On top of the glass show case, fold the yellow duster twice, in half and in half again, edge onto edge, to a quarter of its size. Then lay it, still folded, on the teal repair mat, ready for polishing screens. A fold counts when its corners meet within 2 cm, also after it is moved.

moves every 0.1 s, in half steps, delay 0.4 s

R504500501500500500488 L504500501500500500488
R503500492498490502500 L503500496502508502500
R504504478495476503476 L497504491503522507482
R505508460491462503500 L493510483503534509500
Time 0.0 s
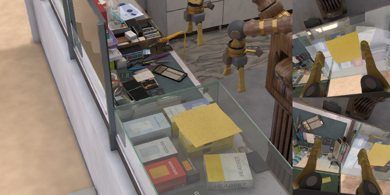C537 R538761694500600500535500406100e589704755 L568763615500600499534499406100e642691593

R506514442489456504487 L490516474504542511486
R506518428489454504500 L485520467504544511500
R506522416489452504486 L484524463504544511485
R507524408489452504500e445524430 L483526459504544511500
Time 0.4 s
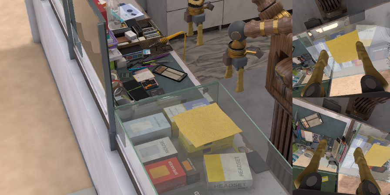C537 R538761692499600499541499409076e588704755 L567763615499600500528501404076e642691592

R506526406489452504486 L481528458504544511486
R506528406487452504500 L481530458504544511500
R506528406487452504500 L480532460504544511500
R506528406487452504500 L480532462504544511500
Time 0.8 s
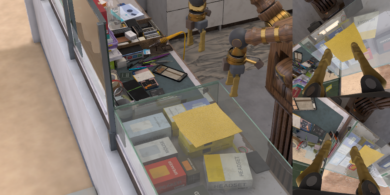C537 R538764680498600493563496423052e585705750 L565767609493600504504504400052e642694585

R506530406487452506500 L480534462504544511500
R506532406487452506500 L480534464504544513500
R506534408487452506500e449552416 L481538466504544511500
R503536409487452504500 L481540468504544511500
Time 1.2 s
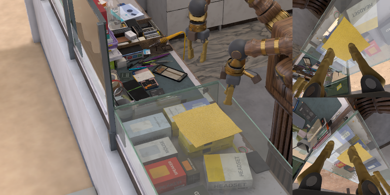C537 R538769665499599486582493443040e579708742 L561772603489599509479506402040e641699576

R503540411489452504500 L481542470504544511500
R503544411489452504500 L480542474504544513500e458570462
R503546413489452506500 L481544479504544513500e457572464
R502550419487452506500 L483546481504542511500
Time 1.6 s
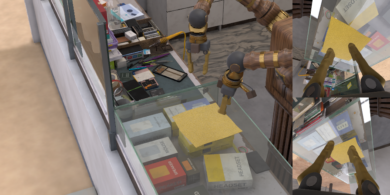C537 R538774650501598480594493467040e573711732 L557778597486598515456507411040e639705568

R498554427487452504500 L484546487504542511500
R498554439487452504500 L485544491504544511500
R498552451487452504500 L489538496504544513500
R498544465487452506500 L492530497504544511500
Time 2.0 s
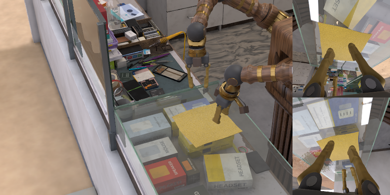C537 R537781635504597475600494494040e568718721 L553785593485597521434506425040e636713561

R497538479489452506500 L496522501504544511500
R500526490491462505500 L500514502503536509500
R503514496493476503500 L502508502
hold
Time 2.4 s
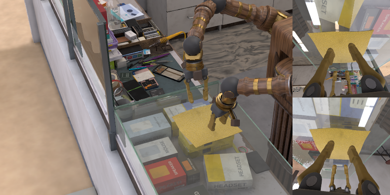C537 R536790625510595471598496521040e564727712 L550792591485595527418503443040e633721557

hold
hold
hold
hold
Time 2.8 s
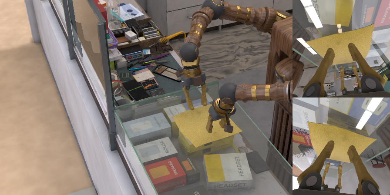C537 R536794623514594469592500540040e562733710 L549795591486594531409500459040e632726555

hold
R506496503 L506496503
L508496503
hold
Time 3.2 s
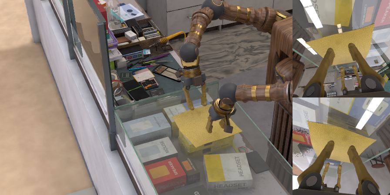C537 R536795623514594468591500541040e561733710 L549795591486594531409500459040e632726554

R506498503
hold
hold
R506520503502502500500 L504520501
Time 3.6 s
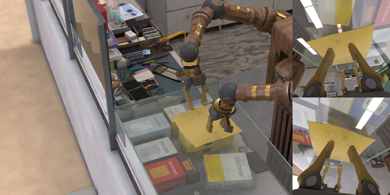C537 R536794623514594468591500541040e562733711 L550794592486594531409500459040e632726554

R508540501e490544476 L504540501500502500500
R508550501 L504550501
R506542501 L504542501
R504526503 L506526501
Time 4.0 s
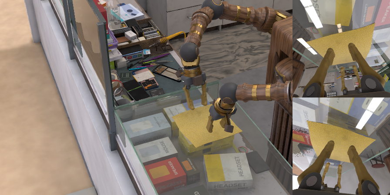C537 R536794623514594468591500541040e562733711 L550794592486594531409500459040e632725554

R504512503500500500491 L506512501500500502491
R502506502 L504506501
R498506500500500500490 L498506500500500500490
R496506499500500500490 L496506497500500500490
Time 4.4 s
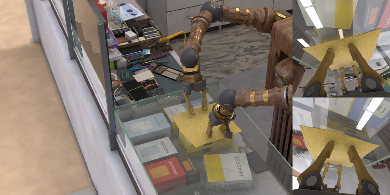C537 R536801623514594469592500540040e560736710 L550801591487594532408500460040e631728554

R496506499500500500490 L496506497498500500490
R496506497502500500490 L496506497498500500490
R498506498502500500490 L496506497498498500490
R496506497502500500494 L496506497500498500494
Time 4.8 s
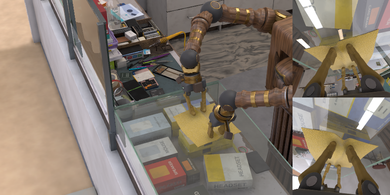C537 R536802622514594469592500540026e560737710 L550802591486594532408500460026e631728554

R498508500 L496508497
hold
R500506502
hold
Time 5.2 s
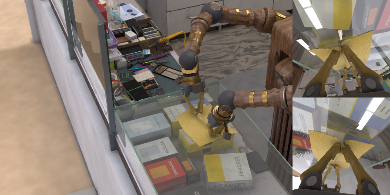C537 R535802622514594469592500540006e560737709 L548802591486594531408499460005e630729554

hold
hold
R502490502 L502490500
R500472502500500502500 L500472498
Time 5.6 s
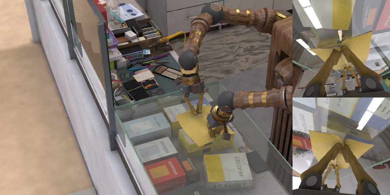C537 R535802621514594469592500540003e560738708 L548802591485594531409499460004e629729554

R494438499494500511500 L495438495494500511500e492496509
R487408496488500522500 L487406492490500523495
R466394486484500532495 L468394482485500530500
R443398476484500536500 L446398473484500534500
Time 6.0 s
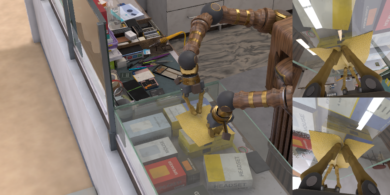C537 R534802621514594469592499540003e560738708 L548802591486594531409500460003e629729554

R421418466484500536500 L421420462484500536500
R409442460484500536500e504524442 L410442456484500536500
R413464461484500536500e499536443 L412464457483500538500
R424482467484500536500e496538453 L423480463484500536500
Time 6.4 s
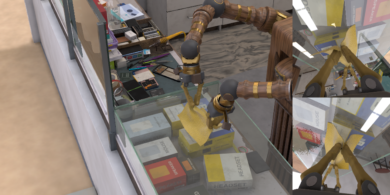C537 R531789620503593464591512540002e562731710 L544789589475593527409487460002e633724555

R449490479489500527500e496536461 L449490475487500526500
R475496490
R494498499497502508500
L502498500
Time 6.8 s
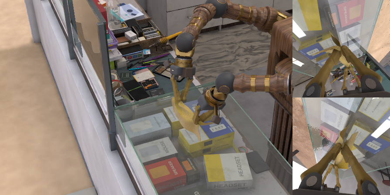C537 R516780614486589456586533538002e564729706 L530780583458589519413467462002e631722558

hold
hold
hold
R506498503
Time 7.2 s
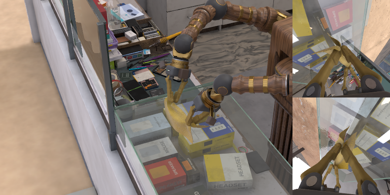C537 R511779611478586453583542537002e564730705 L525779580450585516417458464002e630722558

hold
hold
hold
hold
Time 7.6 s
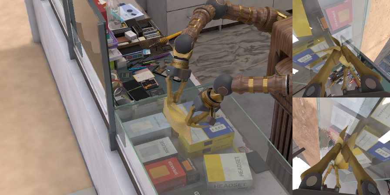C537 R511779612477585453583542536002e564730705 L524779580450585516417458464002e630722558

hold
hold
hold
hold
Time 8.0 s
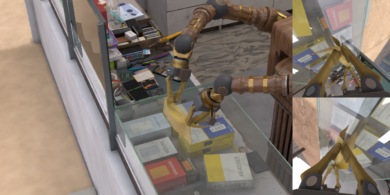C537 R511779612477585453583542536002e564730705 L524779580450585516417458464002e630722558

hold
hold
hold
hold
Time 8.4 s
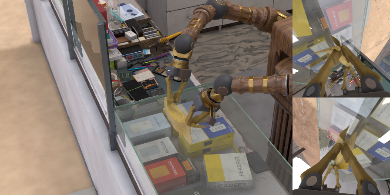C537 R511779612477585453583542536002e564730705 L524779580450585516417458464002e630722558

hold
hold
hold
hold
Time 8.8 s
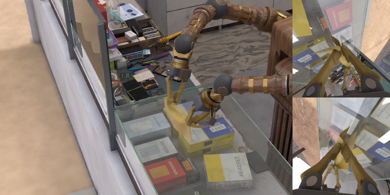C537 R511779612477585453583542536002e564730705 L524779580450585516417458464002e630722558

R503498505 L506498499
R503498507 L507498497
hold
hold
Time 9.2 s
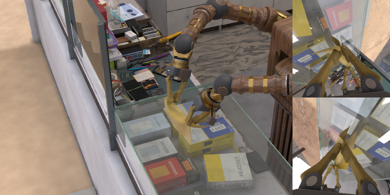C537 R511779612477585453583542536002e564730705 L524779580450585516417458464002e630722558

hold
hold
hold
hold
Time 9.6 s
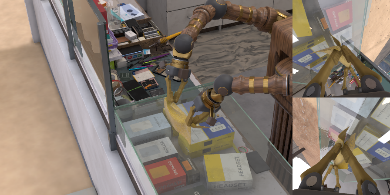C537 R511779612477585453583542536002e564730705 L525779580450585516417458464002e630722558

hold
hold
R503498505500500502500 L504498501497500504500
R503498505497500508500 L504498499491498515500
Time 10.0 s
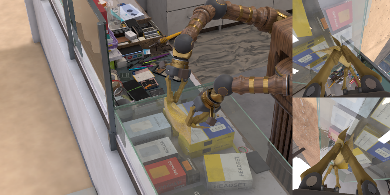C537 R511779612477585453583542536002e564730705 L525779580450585516417458464002e630722558

R504498503493500515500 L502498498485498530500
R504498503490500521500 L504498499481498541500e511492498
R504498503490500525500 L504496501478500545500
R504498503490500523500 L506496503481500541500
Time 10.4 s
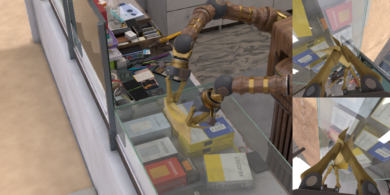C537 R510779612477585453583542536002e564730705 L524779580449585516417457464002e630722558

R504498503493500519500 L507498505484502536500e491472531
R504496503493500517500 L509502506484502532500e485484526
R504498503493500517500 L509504506485502530500e484518497
R504498503493500517500 L505504505487502530500e487564455
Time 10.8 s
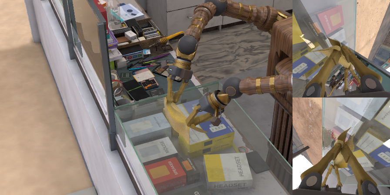C537 R510779612469580449578552534002e564727709 L524779579432573507429437468002e635718558

R506498501491500517500 L504502503486500534500
R506498501491500519500 L502498500483500538500
R508498503490500521500 L502494500480500543500
R508500503493500519500 L502492500483500540500
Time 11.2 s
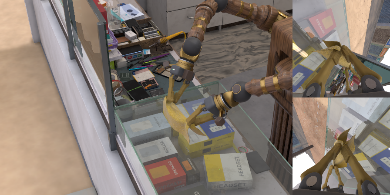C537 R510779612461575446573561532002e565724711 L524779579420560502441423475002e638712561

R508500501493500515500 L502494498488500533500
R508500501496500511500 L502496500492500525500e481570481
R508500503496500510500 L502496502493500519500e483570483
R508500503497500508500 L499498516493504517500e479608478
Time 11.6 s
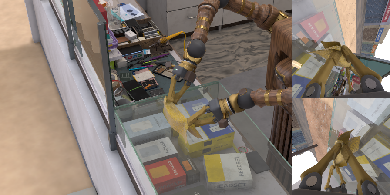C537 R510779612454568443566569529002e567721712 L524779580410544498457411482002e639726549

R508502503497500508500 L503498509493502517500e489654472
Re484528489 L505498495494500513500e493646479
hold
hold
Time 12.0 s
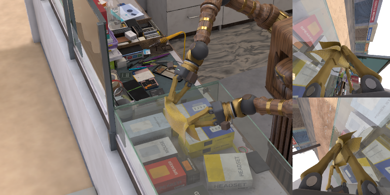C537 R510779612450563441561574527002e569718711 L524779580405531496470405487002e640737544

hold
hold
L504498501500498500500
hold
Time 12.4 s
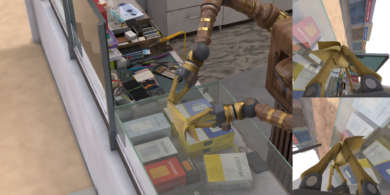C537 R510779612448561440559576527002e569718712 L524779579403525496476403490002e641756539

hold
hold
hold
hold
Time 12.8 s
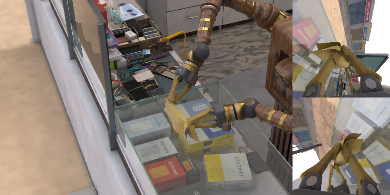C537 R510779612448561440559576526002e569718712 L524779579403524495477403490002e641758539

hold
hold
hold
hold
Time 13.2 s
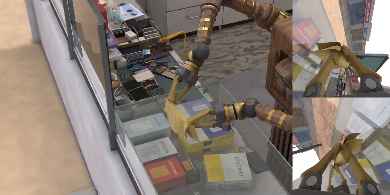C537 R510779612448561440559576526002e569718712 L524779579403524495476403490002e641758539

hold
hold
hold
hold
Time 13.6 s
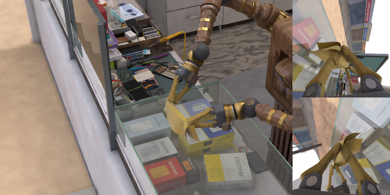C537 R510779612448561440559576526002e569718712 L524779579403524495476403490002e641758539

hold
hold
R496504499 L493502495e478516510
R487510494 L481508491e471526513
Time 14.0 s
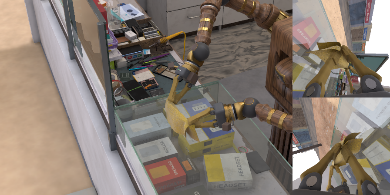C537 R510779612448561440559576526002e569718712 L524779579403524495476403490002e641758539

R481520491 L475518490e467548517
R485530493 L479526492e473574516
R507532505 L503530505e487616516
R534532516 L530530515e503642519
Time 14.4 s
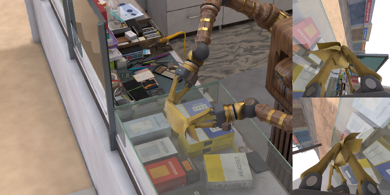C537 R509780612448561440559576526002e569718712 L523779579403524495476403490002e641758539

R556528526500500502500 L553528521500500500500e517638519
R566524531497500504500 L567524524500500498500e524608516
R570522532497500508500 L571520526503500494500e523570510
R566522531496500510500 L568518528503500492500e517538505
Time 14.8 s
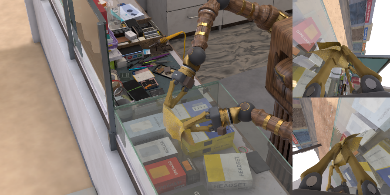C537 R507784611448561440559576527002e567721710 L520783579403525495476403490002e639767540

R549514522497500508500 L549512522
hold
R513502506
hold
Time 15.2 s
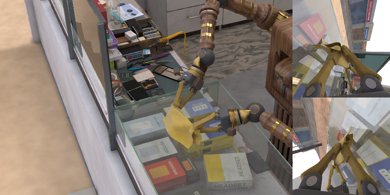C537 R516788615446559440557578525002e566722715 L530787582404526496474404489002e645786541

hold
L504498501
R517504509500500502500 L515502507503500496500
R537510519497500506500 L538510517506500489500
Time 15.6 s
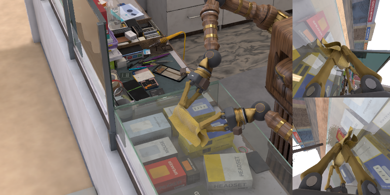C537 R521789616445557439555580525002e565724719 L535788584404528496472405488002e647788540

R560520528496500510500 L560518526507500483500
R574526533494500511500 L575526535507500481500
R573532535494500511500 L575532535507500481500e512508498
R568532530494500511500 L568536532510500479500
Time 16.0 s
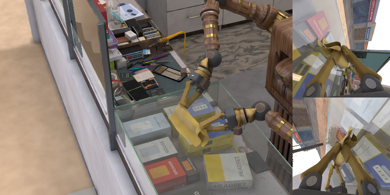C537 R522789617445557439555580525002e565724719 L536789584404529496471405487002e647787540

R556530526494500511500 L555534525509498481500
R543528520496500510500 L543530520507498485500
R530522513 L530522513504500490500
hold
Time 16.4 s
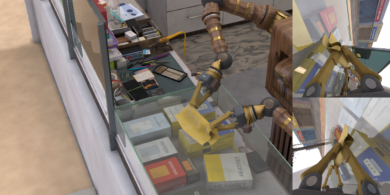C537 R532793622442552437550584522002e562728724 L547793589408539497462409484002e651786539

R510504504500500502500
hold
hold
hold
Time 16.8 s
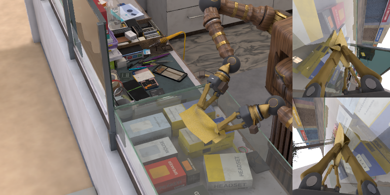C537 R539798625439548436546586521002e560733725 L553798592411546498455413480002e653787538

R502484502506500487500 L502484500507500485500
R502468502513500474500 L502468500513500472500
R504448503519502461500 L504446503517500460500
R507436505520502457500 L507434505520500457500e435444511
R511430508520502455500 L509430510520500457500
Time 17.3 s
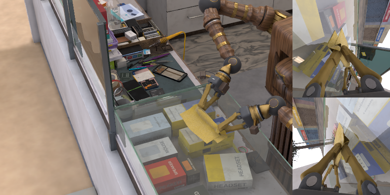C537 R539798625439547436546587521002e560734724 L553798592411546499455413480002e653787538

R512428510518500454500 L512430512520500455500
R514434515518502456500 L515438519520500455500
R517442517518500456500 L518446523520500455500
R524458524520500455500 L521458530522500455500
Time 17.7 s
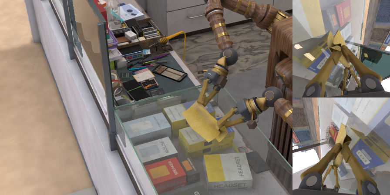C537 R539793625448562441560575527002e566722725 L553792592421561503440424474002e647779538

R529470531520498453500 L523468534522500455500e444456529
R532484538520498453500 L526480539522500455500e448464530
R532492540520498453500 L526490541520502457500e453464527
R530500540520500453500e469544491 L528496541520502457500e459468528
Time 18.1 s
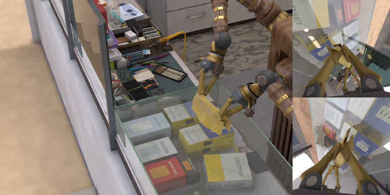C537 R540782627464578449576556533002e574709726 L555782594438578510424444467002e638770540

R528502537520500455500e467550480 L526502539520500457500
R527504535520500455500 L525502535522500455500
R523504530522500455500e474542473 L521504530522500455500e458490531
R518504525522500455500e468550452 L518504525522500455500e460486532
